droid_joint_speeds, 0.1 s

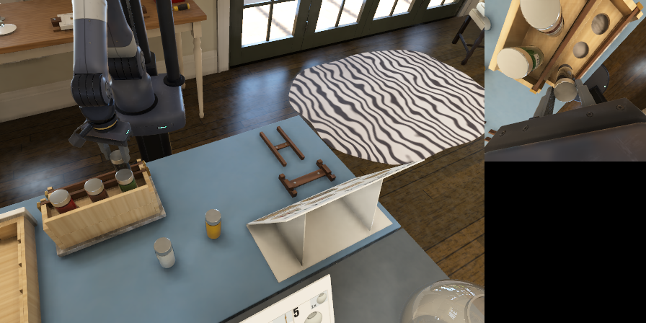R joints 4 20 102 0 57 18, 427 -27 169, 0 0 -100, -37 -93 0, 42. Torso joints 542. Base. Camera 1051 166 820, -63 18 -75, 21 98 5

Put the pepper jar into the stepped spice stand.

[0.02, 0.11, 0.03, 0.02, -0.12, 0.03, 0.71, 0.000, 0.000, 0.000, 0.00]
